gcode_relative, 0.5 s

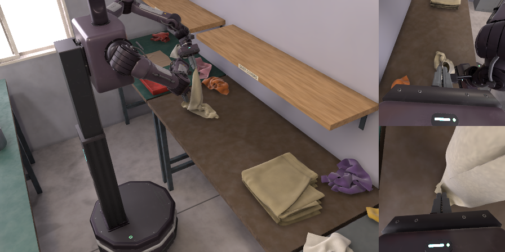R 472 118 51, 31 4 -95, 26 -97 4, 2. L 541 119 244, 0 -67 -74, -100 0 0, 2. Base. Camera -248 -1514 1176, 33 74 -59, 89 -45 -7

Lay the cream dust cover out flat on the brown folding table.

T1 G91 G1 X-20.7 Y-29.2 Z42.2 A3.9 B-1.8 C14.6 S0.0
T2 G91 G1 X-2.7 Y1.5 Z3.2 A0.0 B0.0 C0.0 S4.5
